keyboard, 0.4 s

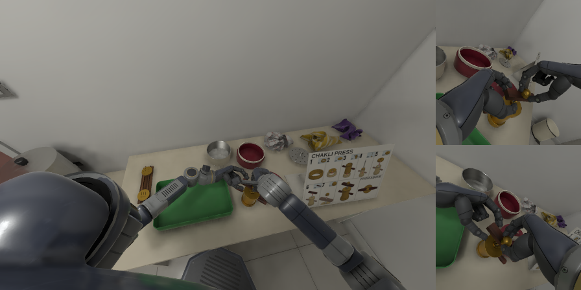R 159 587 282, -1 100 0, 20 1 98, 19, tips 15 30 124, 24 62 125, 6 65 125, -10 43 56, -22 41 51. L 116 608 307, 83 30 -47, -49 0 -87, 39, tips 15 -20 124, 24 -74 125, 6 -74 125, -10 -40 66, -22 -39 60. Base. Head 20 49. Camera 760, 0 75 66, 100 0 0

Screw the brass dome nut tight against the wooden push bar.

R> a2 r1 w1 e35 x14 thumb -1 -8 3 index 0 4 1 middle -1 4 1
